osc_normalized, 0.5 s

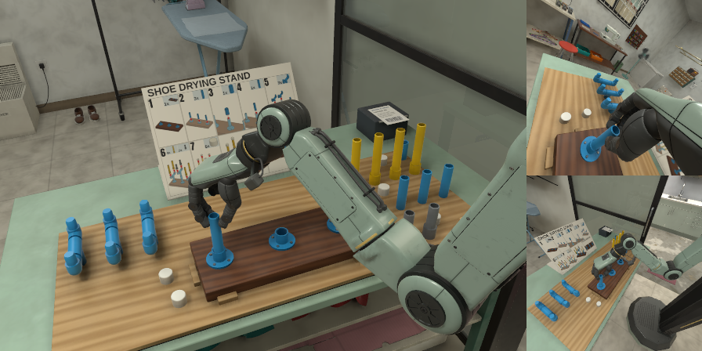R 578 225 148, 6 6 -100, 76 64 8, 10, tips 20 41 147, 31 73 150, 7 69 149, -13 51 68. Base. Camera -80 436 695, 75 -37 -55, -47 -88 -6

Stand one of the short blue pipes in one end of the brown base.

[-0.005, 0.000, -0.149, 0.000, 0.000, 0.000, 1.00, 0.000, 0.000, 0.000, 0.000, 0.000, 0.000, 0.000, 0.000, 0.000, 0.000, 0.000, 0.000, 0.000, 0.000, 0.000]
